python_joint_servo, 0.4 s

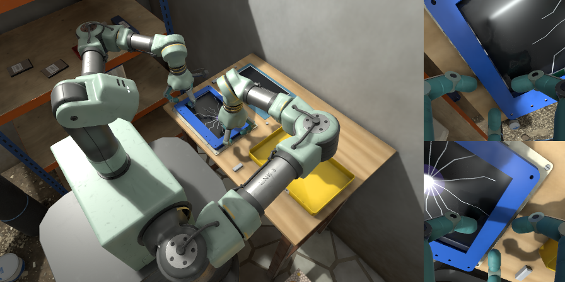R joints 97 2 -98 100 -114 96 -21, 402 85 841, 0 1 -100, 0 -100 -1, 49, tips 0 -32 132, 28 16 132, -28 16 133. L joints 94 71 -96 127 -123 104 -66, 371 333 840, 0 -2 -100, 0 -100 2, 48, tips 0 32 133, 28 -16 133, -27 -16 132. Torso joints 257. Base. Camera 32 -373 1644, 30 49 -82, 79 -61 -8
right.servo_j([1.687, 0.027, -1.716, 1.743, -1.988, 1.672, -0.371])
right.gripper.move(0.049)
right.move_thumb(0.000, -0.032, 0.132)
right.move_index(0.028, 0.016, 0.132)
right.move_middle(-0.028, 0.016, 0.133)
left.servo_j([1.647, 1.236, -1.678, 2.225, -2.139, 1.822, -1.157])
left.gripper.move(0.048)
left.move_thumb(0.000, 0.032, 0.133)
left.move_index(0.028, -0.016, 0.133)
left.move_middle(-0.027, -0.016, 0.132)
torso.move(0.257)
base.move(0.000, 0.000, 0.000)

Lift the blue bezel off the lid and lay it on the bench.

right.gripper.move(0.039)
right.move_thumb(0.000, -0.025, 0.132)
right.move_index(0.021, 0.012, 0.132)
right.move_middle(-0.021, 0.012, 0.133)
left.servo_j([1.646, 1.239, -1.679, 2.226, -2.139, 1.820, -1.157])
left.gripper.move(0.038)
left.move_thumb(0.000, 0.024, 0.133)
left.move_index(0.021, -0.012, 0.133)
left.move_middle(-0.021, -0.012, 0.133)
